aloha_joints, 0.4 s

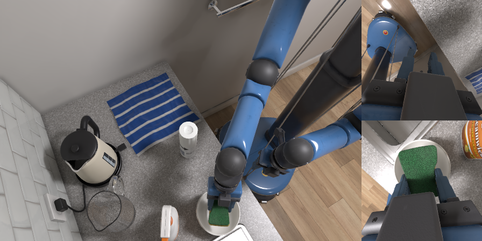R joints -38 40 61 6 -80 -18, 583 211 133, 21 30 -93, 83 -56 0, 51. L joints -3 -9 127 9 -109 50, 384 168 100, 13 -15 -98, 68 -71 20, 30. Torso joints 816. Camera 727 248 971, -19 -39 -90, -88 48 -2
[-0.053, -0.165, 2.214, 0.152, -1.909, 0.878, 0.32, -0.665, 0.698, 1.068, 0.113, -1.403, -0.309, 0.54, 0.816]

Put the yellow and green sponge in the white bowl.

[-0.052, -0.165, 2.214, 0.153, -1.909, 0.877, 0.32, -0.670, 0.698, 1.062, 0.112, -1.395, -0.306, 0.52, 0.816]
